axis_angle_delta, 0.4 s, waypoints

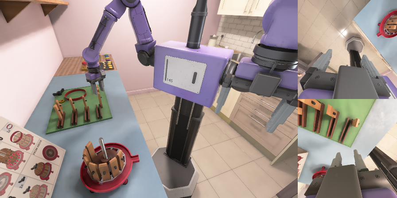R 314 -434 1050, 0 1 -100, -100 -6 -1, 40. L 388 259 1267, 0 0 -100, 0 -100 0, 94. Base. Camera 710 216 1468, -68 -48 -56, -59 81 2

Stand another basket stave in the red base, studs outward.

right position: -4.2 -7.9 -1.9; rotation: -0.04 0.01 -1.00 21.6
left position: 0.0 0.1 0.0
base: 0.0 0.0 0.0
